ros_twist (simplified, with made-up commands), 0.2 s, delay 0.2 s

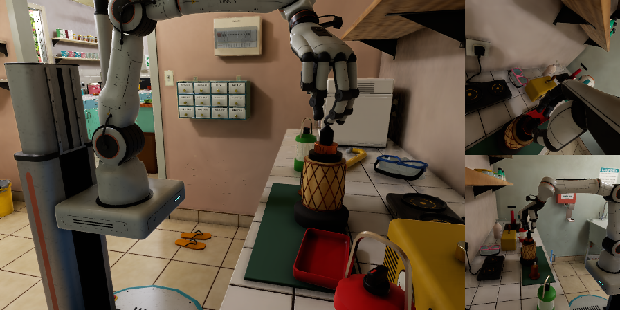R 643 -82 260, 0 0 -100, 50 -86 0, 39, tips 21 37 177, 34 96 178, 9 97 178, -14 57 94, -31 56 85. Base. Camera 600 -743 342, -24 93 -27, 97 24 -1

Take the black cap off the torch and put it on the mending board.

twist: {linear: {x: 0.000, y: -0.003, z: -0.070}, angular: {x: 0.00, y: 0.00, z: 0.00}}
gripper: {position: 0.039}
thumb: {thumb_x: 0.000, thumb_y: 0.000, thumb_z: 0.000}
index: {index_x: 0.000, index_y: 0.000, index_z: 0.000}
middle: {middle_x: 0.000, middle_y: 0.000, middle_z: 0.000}
ring: {ring_x: 0.000, ring_y: 0.000, ring_z: 0.000}
little: {little_x: 0.000, little_y: 0.000, little_z: 0.000}
cmd_vel: {linear: {x: 0.000, y: 0.000}, angular: {z: 0.00}}
